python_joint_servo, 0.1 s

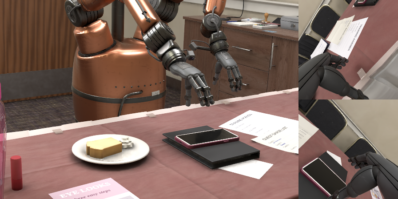R joints -3 63 -18 58 52 4 -53, 763 -204 112, 31 9 -95, 95 -7 31, 81, tips 12 -11 103, 18 89 104, 3 90 105, -11 90 102. L joints 6 40 12 120 -127 30 117, 503 122 59, 0 0 -100, -100 0 0, 81, tips 13 10 103, 18 -89 104, 3 -89 105, -11 -90 102. Torso joints 38. Camera 1672 -965 455, -80 53 -28, 55 84 4
right.servo_j([-0.046, 1.103, -0.309, 1.021, 0.911, 0.078, -0.917])
right.gripper.move(0.081)
right.move_thumb(0.012, -0.011, 0.103)
right.move_index(0.018, 0.089, 0.104)
right.move_middle(0.003, 0.090, 0.105)
right.move_ring(-0.011, 0.090, 0.102)
left.servo_j([0.100, 0.701, 0.204, 2.101, -2.224, 0.532, 2.039])
left.gripper.move(0.081)
left.move_thumb(0.013, 0.010, 0.103)
left.move_index(0.018, -0.089, 0.104)
left.move_middle(0.003, -0.089, 0.105)
left.move_ring(-0.011, -0.090, 0.102)
torso.move(0.038)

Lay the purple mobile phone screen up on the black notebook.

right.servo_j([-0.160, 0.975, -0.474, 1.218, 1.004, 0.171, -0.926])
right.gripper.move(0.080)
right.move_thumb(0.012, -0.010, 0.103)
left.servo_j([0.098, 0.700, 0.203, 2.101, -2.221, 0.532, 2.037])
